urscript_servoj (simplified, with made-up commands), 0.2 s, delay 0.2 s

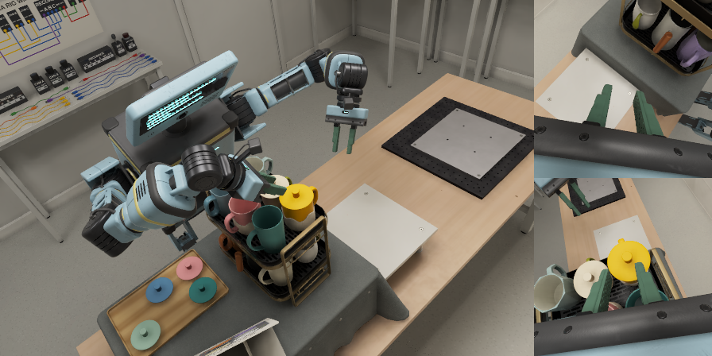R joints 135 18 -73 65 -58 81 -24, 545 7 589, 11 69 -72, 99 -16 0, 34. L joints 143 70 -97 102 -57 80 -29, 477 309 453, 24 -52 -82, -91 -42 0, 31. Torso joints 450. Base. Camera 1081 -349 1237, -61 38 -69, 65 74 -16
right: servoj([2.3625, 0.3180, -1.2811, 1.1302, -1.0194, 1.4081, -0.4125])
right: rq_move(177)
left: servoj([2.5006, 1.2133, -1.6896, 1.7716, -0.9890, 1.3888, -0.5128])
left: rq_move(183)
set_torso([0.450])
set_base([0.000, 0.000, 0.0000])

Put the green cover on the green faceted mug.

right: servoj([2.3378, 0.5993, -1.2550, 1.3524, -0.9218, 1.5330, -0.4996])
right: rq_move(170)
